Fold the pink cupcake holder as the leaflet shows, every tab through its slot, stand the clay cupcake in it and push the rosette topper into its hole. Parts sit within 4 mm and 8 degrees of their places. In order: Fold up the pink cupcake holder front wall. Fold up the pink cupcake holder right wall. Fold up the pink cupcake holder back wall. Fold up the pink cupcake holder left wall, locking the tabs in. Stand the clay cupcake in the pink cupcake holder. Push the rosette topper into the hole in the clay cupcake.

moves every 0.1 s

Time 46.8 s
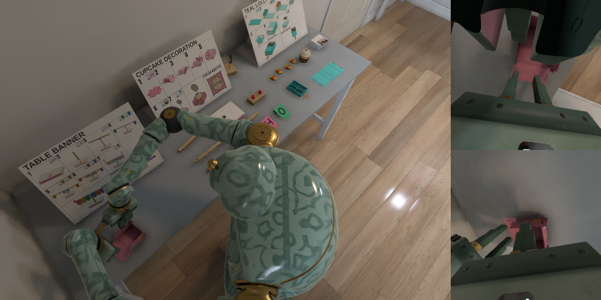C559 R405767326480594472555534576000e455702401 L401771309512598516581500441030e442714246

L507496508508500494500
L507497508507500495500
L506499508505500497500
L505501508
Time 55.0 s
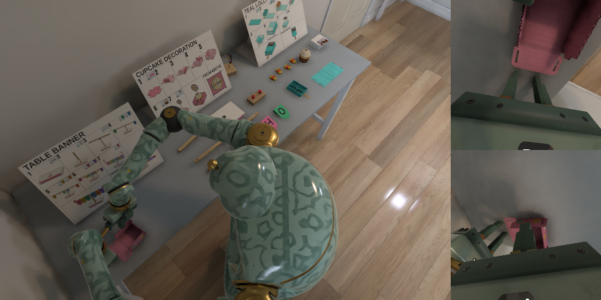C559 R405767327480594471552535578000e455702402 L397778301500600500583500444030e442714246

L502503502
L503502504
L503501505
L503501506
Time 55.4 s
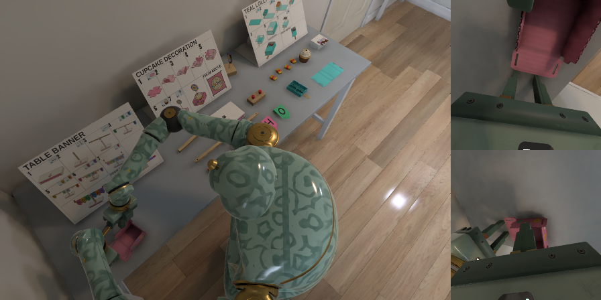C559 R405767327480594472552535578000e455701402 L397778302500600500583500444030e442714246

L503501504
L503500503
hold
hold
hold
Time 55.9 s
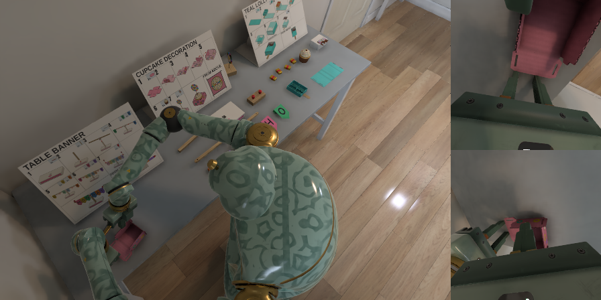C559 R405767327480594472552534578000e455701402 L398778302500600499583500444030e442714247

R500504499 L502498504
L502495504
L502491505
L503490506
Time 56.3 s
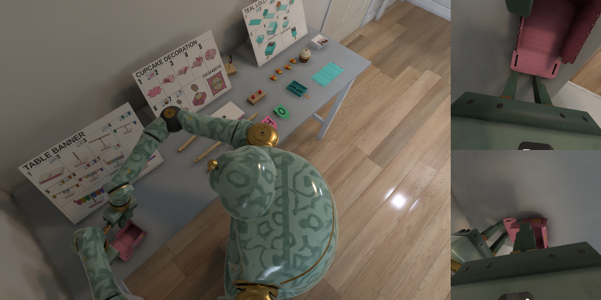C559 R405767327481594472552534578000e455701402 L398776303500600499583500444030e442713247

L504489507504501497500
L505489508508501495500
L506490509510500494500
L507492510510500493500
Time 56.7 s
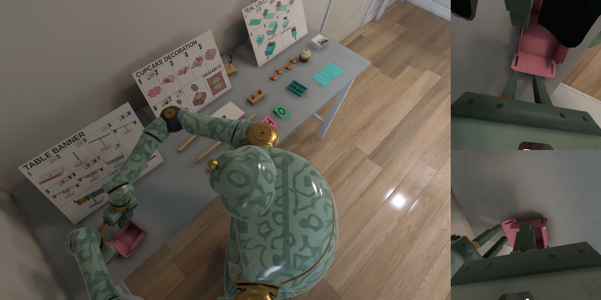C559 R405767327481594472552534578000e455701402 L399772305504600506583500444030e442712245

L507494510509500493500
L506495510509500494500
L506496510509500494500
L506498509508500495500
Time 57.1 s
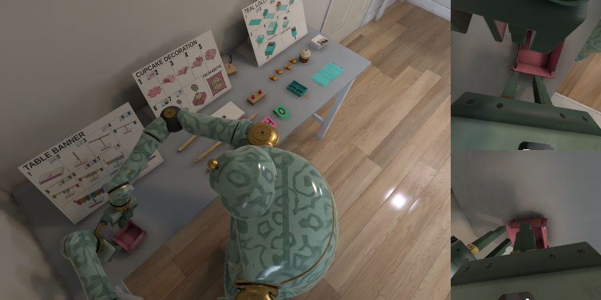C559 R405767327481594472552534578000e455701402 L402769310515597521583500444030e442714245

L506500508505500497500
L506501507
L504501506
L502501504
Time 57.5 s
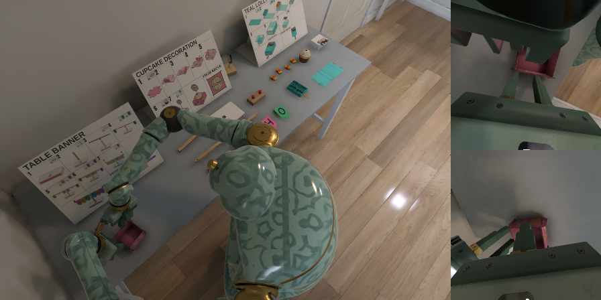C559 R405767327481594472552534578000e455701402 L404770312517595525583500445030e443715244

L500499501
R500503499 L499497498
R500497499 L499493497
R500489499 L498489497
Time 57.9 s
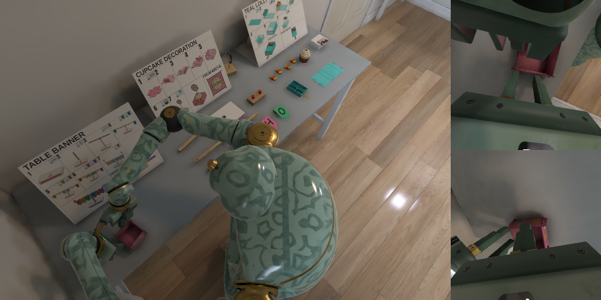C559 R405767327481594472552534578000e455701402 L404769311517595525583500444030e443714244

R501477499 L497478496
R502470500 L497470494
R501479500 L499479495
L500494498
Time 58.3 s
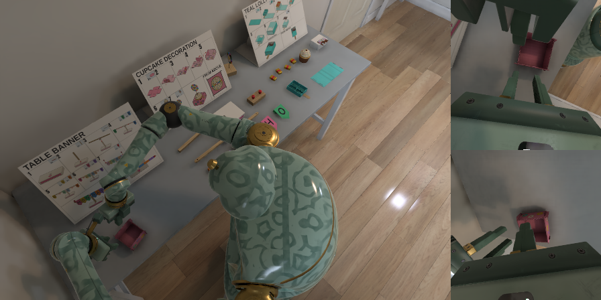C559 R405757327480594472552534578000e456696402 L402759309517595525583500444030e442709243

hold
hold
L501499500
B497496494
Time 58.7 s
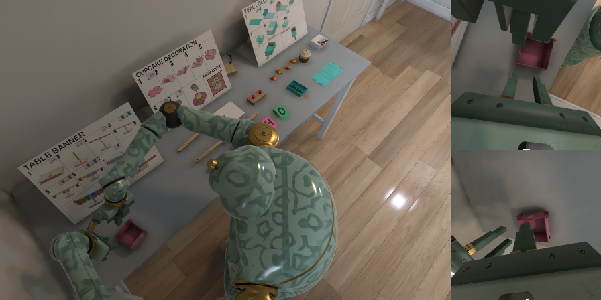C559 R405757327481594472552534578000e456696402 L402759309517595525583500444030e442709243

B493488484
B488479474
B483471464
B479465456
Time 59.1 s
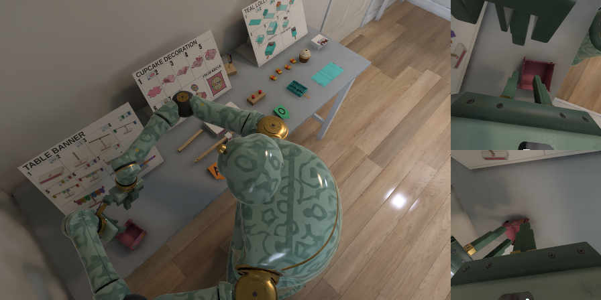C559 R412757345479594473558534574000e469696417 L408759328519595524578500438030e443709259

B475461449
B472457444
B471455442
B472456443
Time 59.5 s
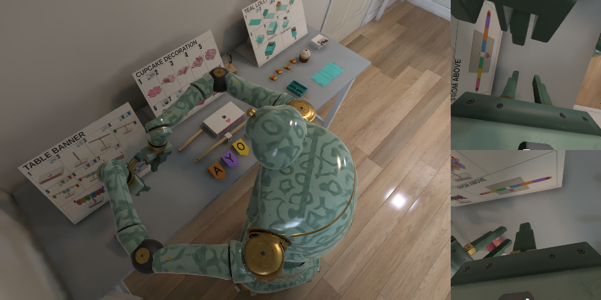C559 R434757385474594477569534563000e500696446 L426759369523595520567500426030e449709294

B473457444
B476461450
B479466456
B483471464
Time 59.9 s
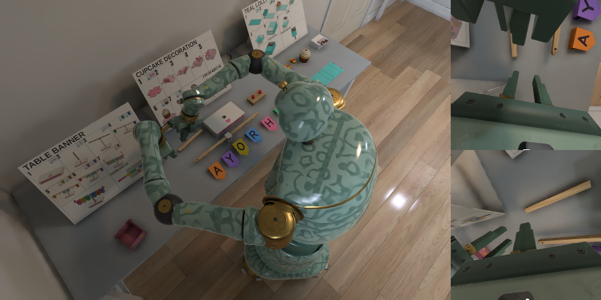C559 R456757415471594481577534553000e534696468 L447759400525595517556500417030e460709326

B488479474
B493488485
B497494492
B500490489
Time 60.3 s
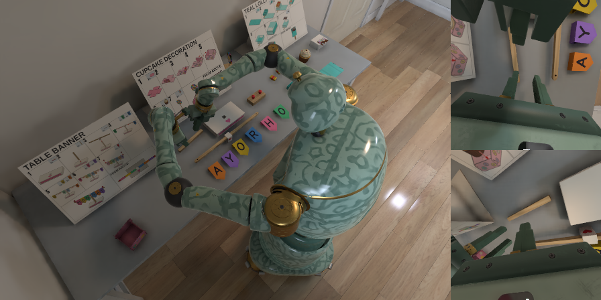C559 R469757428470594483581534547000e547696475 L458759414526595515550500413030e465709337

B500479478
B499468466
B499458454
B498449445
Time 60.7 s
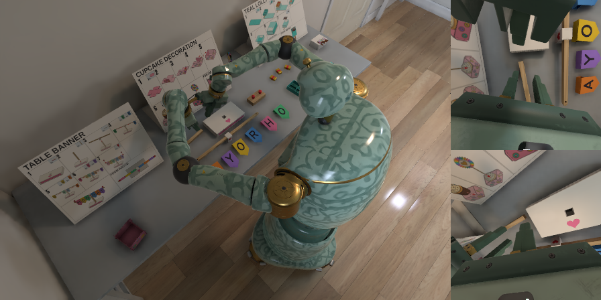C559 R484757452469594486585534539000e567696490 L472759439528595513541500409030e471709361

B497443439
B497441436
B497441436
B497444439
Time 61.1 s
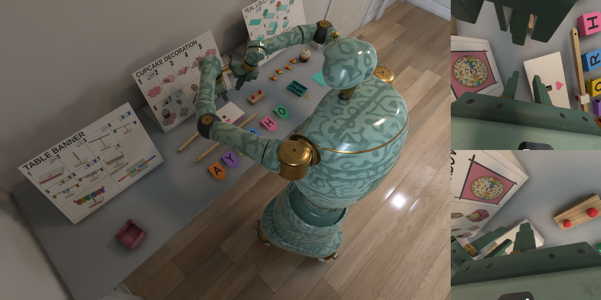C559 R520757491467594492591534522000e608696513 L506759481530595507523500403030e490709405

B498450446
B499458455
B499467465
B500479478
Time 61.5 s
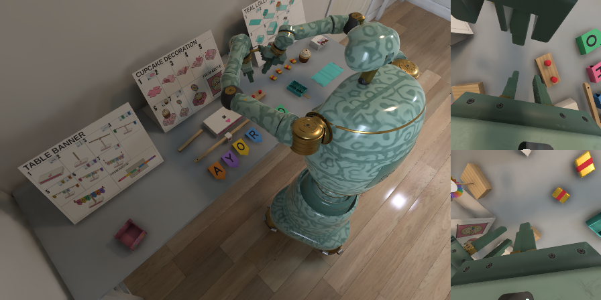C559 R551757516466594497593535509000e641696525 L535759507530595502509500400030e509709434

hold
hold
hold
hold
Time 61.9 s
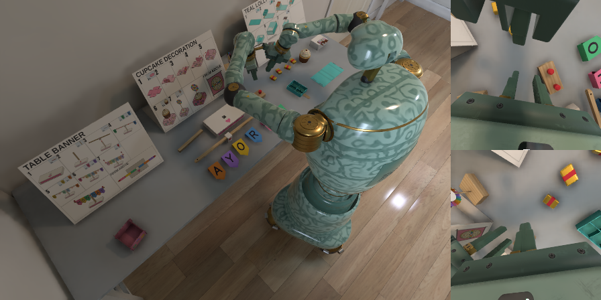C559 R553757518466594497594534508000e644696526 L538759509531595502508500400030e511709437

hold
hold
R502499501500501500540 L499499500500498500506
R514498509499505498540 L495495505502490499500
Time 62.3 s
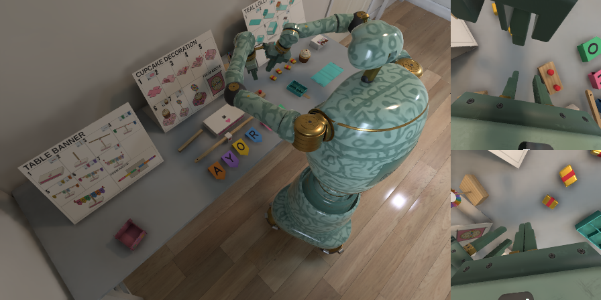C559 R554757518466594498594534507015e645696526 L538759510530595503509500400031e511709437

R527496519499510495540 L491491511504481498500
R535495526498514494540 L487488515505475497500
R539495529498515493500 L485487517506471496500
R542495530498516492500 L483486517506470496500
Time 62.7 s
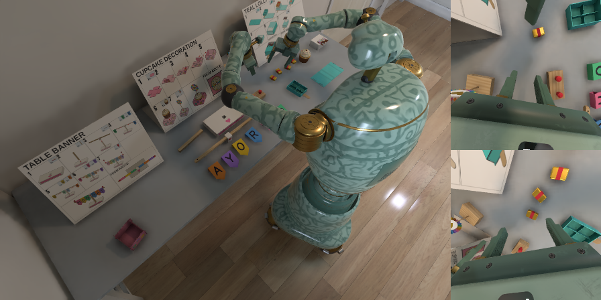C559 R568755529473596501596526489080e655692528 L532755516530593520544505410036e508708433

R542495530497516492500 L483486517506470496500
R542494530497516492500 L482486516506470497500
R542495530497516492500 L482486516506470497500
R542494530498516492500 L482486516506470497500
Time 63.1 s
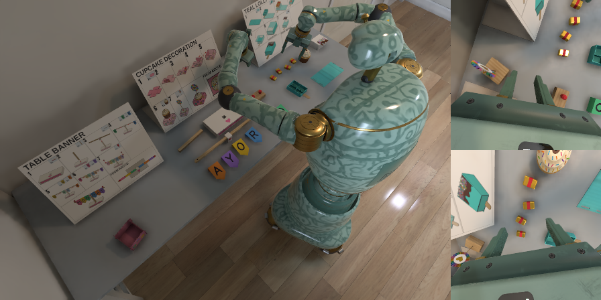C559 R586753542485599502592515464080e666689530 L524749524520589540580509440036e505706430

R542494530498517492500 L482486516506470496500
R542494530498517492500 L481486516507470496500
R540497529498516492500 L481486516506470497500e501488502
R530505522498512494500 L481486515506469497500
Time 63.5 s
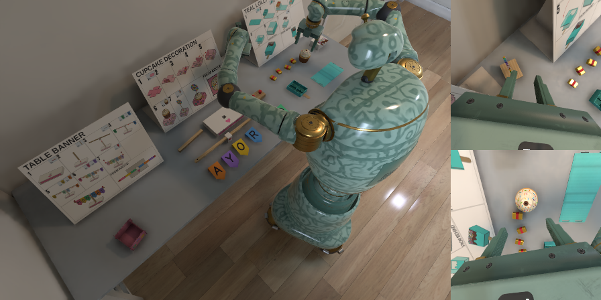C559 R602751554495600501583505444080e674686529 L517744530506585552597508477036e505702430

R518514513499507496500 L481486514506470497500
R509512506 L480487514506470496500
L481489513506471497500
L487500509505478498500
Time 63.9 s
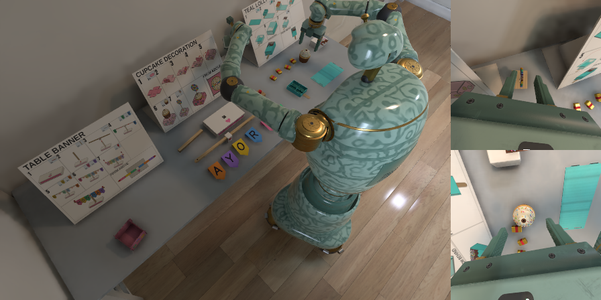C559 R609755559500600500577500437080e675688529 L507738537482580557596502528036e508698434

L492509505503486499500
L495509502501493499500
L499503500
hold
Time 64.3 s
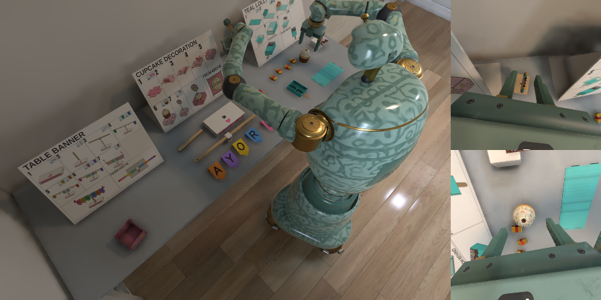C559 R609755559500600500578500437080e675688529 L505741539475579556591499541036e510699436

hold
hold
hold
R501499500 L501499500
R502499500
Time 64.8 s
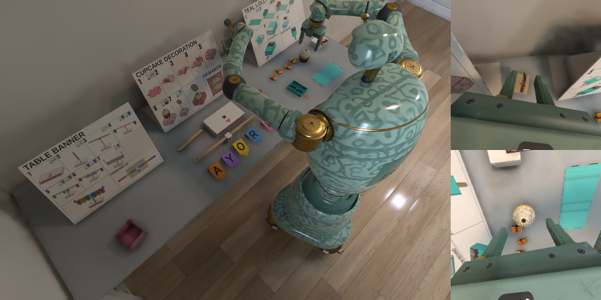C559 R610755559500600500578500437080e675688529 L505741539476579556592500540036e510699436

L501499500
hold
hold
R500512502 L501509500500499500500
R500525505 L502519501500498500500
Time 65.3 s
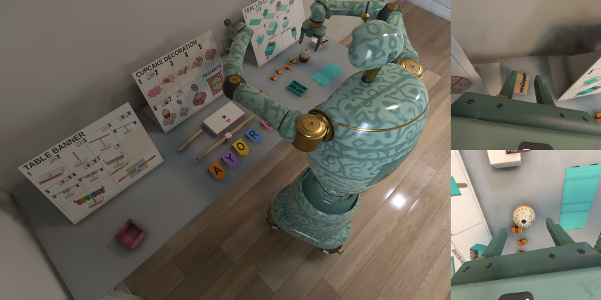C559 R610757560500600500578500437080e675689530 L505742539475579556591500541036e510700437

R500530504 L502525501500498500500
R500527502 L500525500
R500515500 L500523499e501509500
L500519500
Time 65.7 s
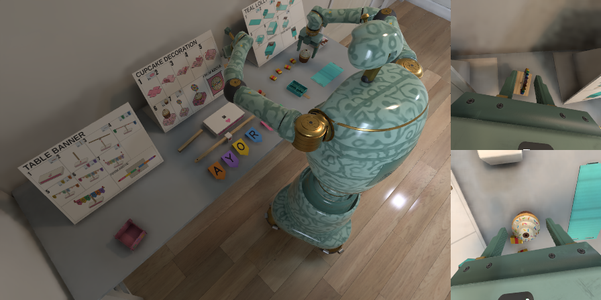C559 R610768561500600500578500437080e673695530 L505753540474579556591500542036e511705437

L501511500
hold
hold
L500499499
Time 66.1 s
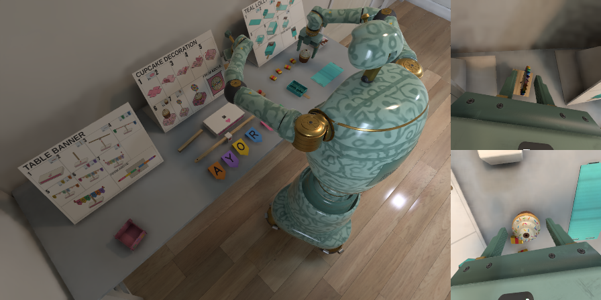C559 R610768561500600500578500437080e673695530 L506756540474579556591500542036e511707438

R501500499500500500492 L500499499500500500492
hold
R500499499500500500492 L501499499500500500492
R500499500
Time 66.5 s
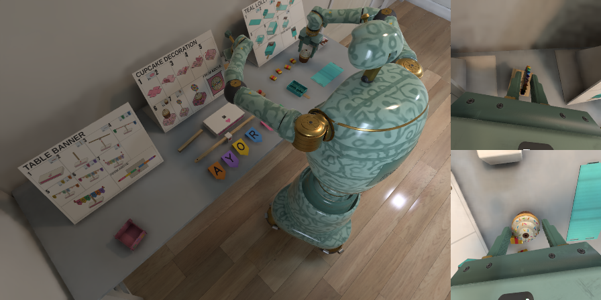C559 R610768561500600500578500437065e673695530 L506756539474579556591500542019e511706437

R500499500500500500492 L500499500500500500492
hold
R501499499500500500492 L500499499500500500495
L500499499
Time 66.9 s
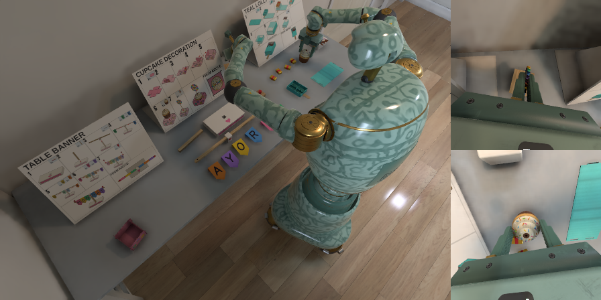C559 R610768561500600500578500437055e673695530 L506756540474579556591500542006e511706437

L500500499500500500497
R500499500
R500497500500500500492 L501497499
R500484499 L501488499
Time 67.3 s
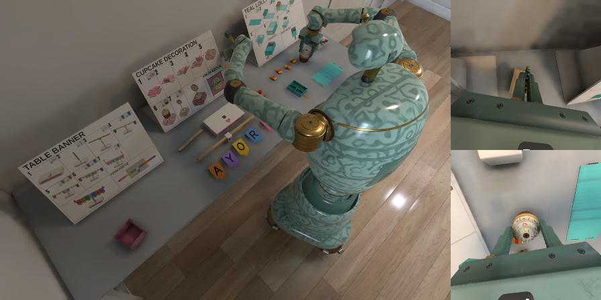C559 R610767561500600500578499437055e673695530 L506756539474579556591500542006e511706437

R499470498 L501478499
R494464492500496500500 L503473496
R488467485500490500500 L506474493500502500500
R479476478500481500500 L510479490500512501500
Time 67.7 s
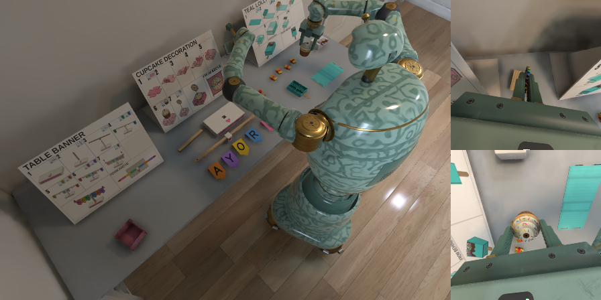C559 R607754558500600500582500443055e673688529 L507746538475579556591500541006e509702436

R473485471500473500500 L516486486500523501500
R469491467500470500500 L520490481500529500500
R467493465500469500500 L524493477500531500500
R467493465500469500500 L526495475500532500500e486503476
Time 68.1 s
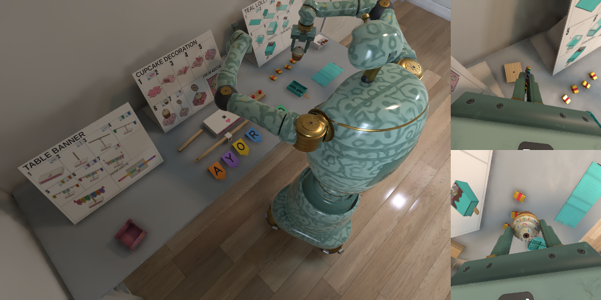C559 R592749543501600500599499489055e664684528 L517741529501579562600501497006e502702426

R467493465500469501500 L527496474500532500500
R468494465499470501500 L527495474500532499500
R468494465499470500500 L527495473500532499500
R467493465500470500500 L526495473500531500500
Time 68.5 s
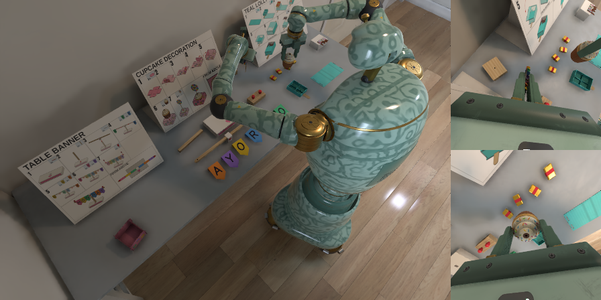C559 R577747528501600500594499535055e651681526 L528739518530578554588500452006e498704418

R467493466500469501500 L526495472500532500500
R472494469500473501500 L526496471499532500500
R478495475500479501500 L525495471499532500500
R487497486500488501500 L525495471499532500500
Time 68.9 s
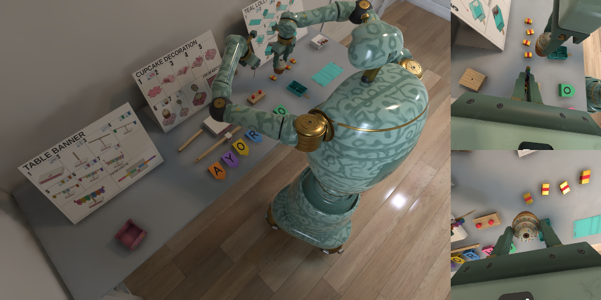C559 R566745516500600500575500567055e638679521 L539737505551579535556500417006e498706416

R496498496500496500500 L525496470500532500500
L525495470500532500500
L523495470499532500500
L520496474499528500500
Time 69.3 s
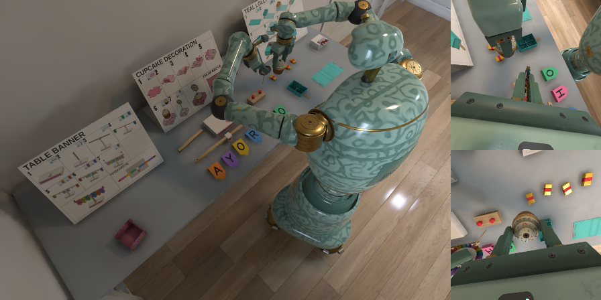C559 R565745515500600500574500568055e637679520 L548735493561579508513501401006e499706419

L516497479499523500500
L510498487499514500500
hold
hold
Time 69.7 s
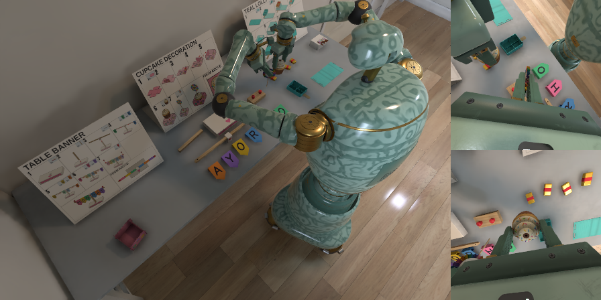C559 R565745515500600500574500568055e637679520 L552734488562579498496500400006e500705421

hold
B500502503
B501509513
B501520527
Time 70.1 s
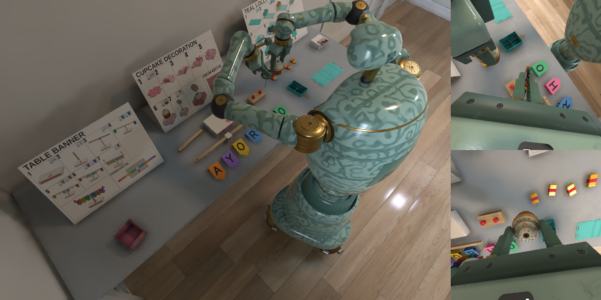C559 R560745513500600500572500570055e633679519 L548734485561579499499500400006e498705419

R497500497 B501531540
B501540552
B501546561
B500551568
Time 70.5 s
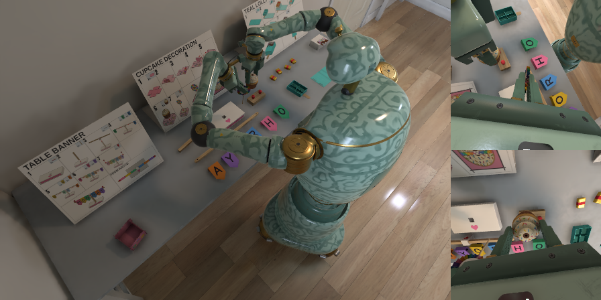C559 R526745488500600500559500581055e601679509 L518734459561579509516500401006e483705389

B500554572
B500555573
B500552569
B501548563
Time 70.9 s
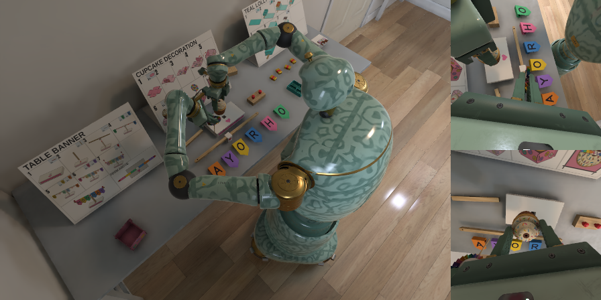C559 R490745449501600500541499591055e559679485 L489734419558579522536500407006e469705342

B501541554
B501533543
B501523530
B501512516
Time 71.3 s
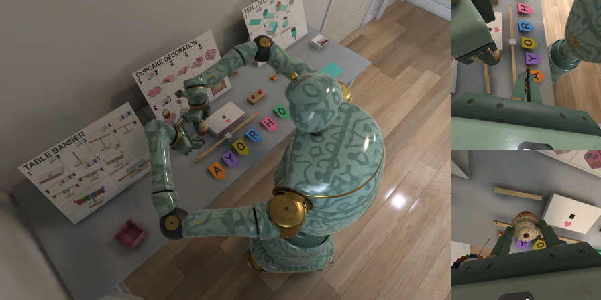C559 R475745426501600501530499595055e535679466 L477734396555579529546500411006e465705312

B501504506
B502503505
B505506509
B507509515
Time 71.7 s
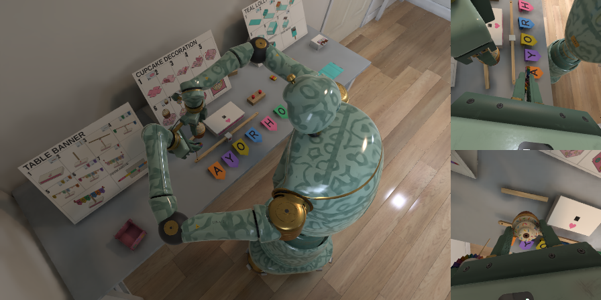C559 R471745421500600500528500596055e531679463 L474734391554579530549500413006e464705308

B509512520
B512515524
B514517529
B515519532
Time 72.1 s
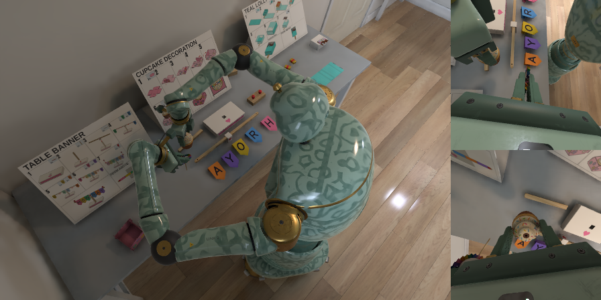C559 R458745407500600500520500598055e516679455 L463734377551579534556500417006e461705295

B516522536
B518524539
B519525540
B519526541
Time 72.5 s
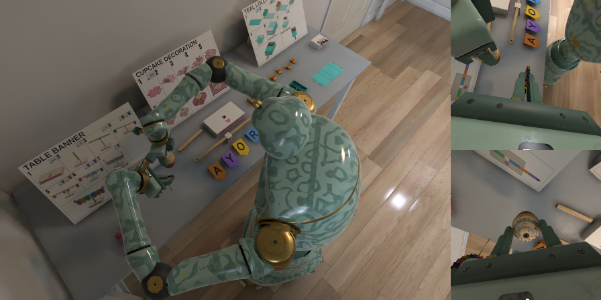C559 R441745384500600500508500600055e494679439 L450734355547579540565500424006e458705274

B519526542
B519526542
B519527542
B519526541
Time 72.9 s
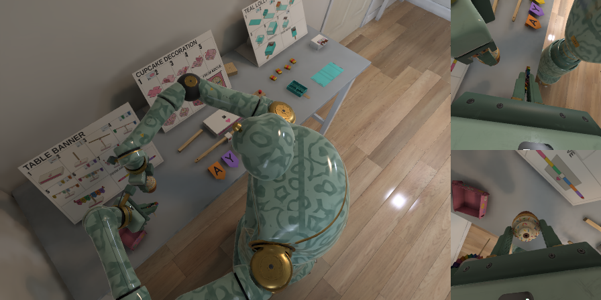C559 R427745357500600500495500600055e472679418 L439734330541579546574500433006e457705250

B518524539
B517522536
B515520533
B513518529
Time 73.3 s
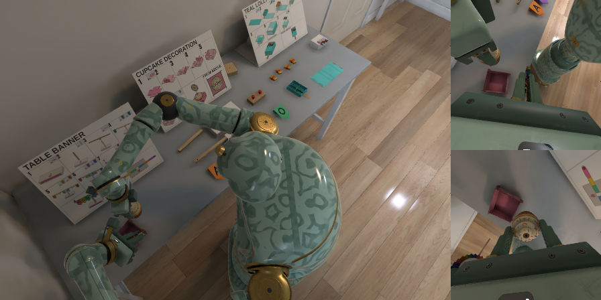C559 R418745336500600501486499599055e455679398 L433734310537579550581500441006e459705230

B512516525
B510513521
B508510517
B505507511
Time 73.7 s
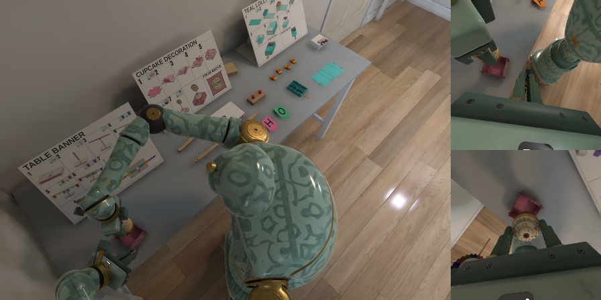C559 R413745320500600501479499598055e446679386 L430734295533579552585500447006e461705218

B503503506
hold
hold
hold
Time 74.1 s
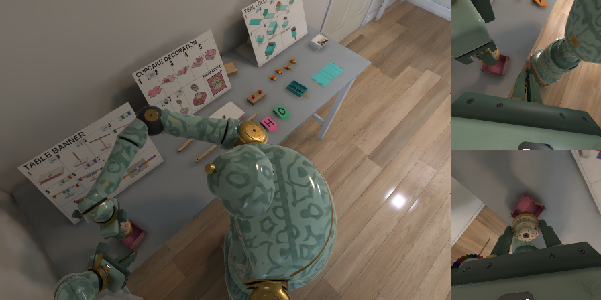C559 R413745319500600500478500598055e444679384 L429734294533579552585500447006e462705216

hold
hold
hold
R499513502
R497528504
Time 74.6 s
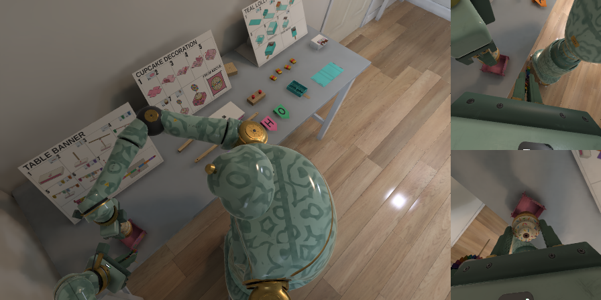C559 R413747319500600500478500598055e444681384 L430734294533579552585500447006e462705216

R497534504500501500500
R498532502
R500530501
R501527500
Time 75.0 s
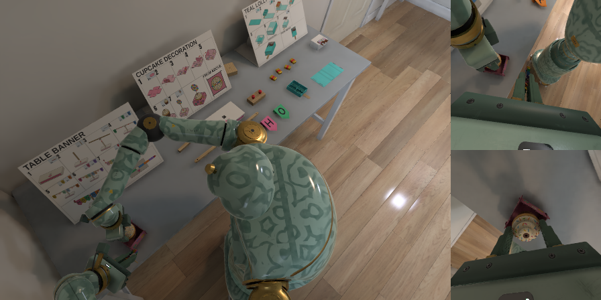C559 R412762321500600501479500598055e442689384 L430734294533579552585500447006e462705216

R501517500
R500508500
R500502501
hold
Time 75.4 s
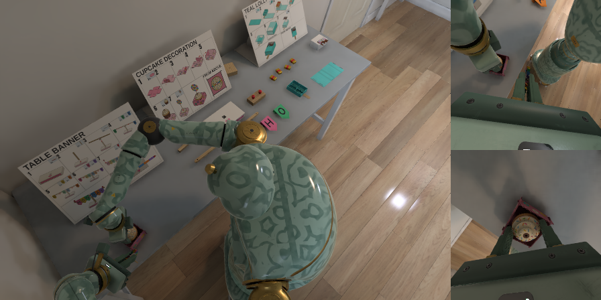C559 R412767321500600500478500598055e442692383 L430734294533579552585500447006e462705216

hold
hold
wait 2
R501499499
hold
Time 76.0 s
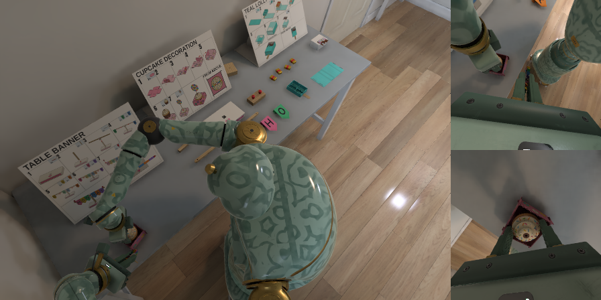C559 R412767321500600500479500598055e442692383 L430734294533579552585500447006e462705216

hold
hold
R501497499
R501496499
R502497500
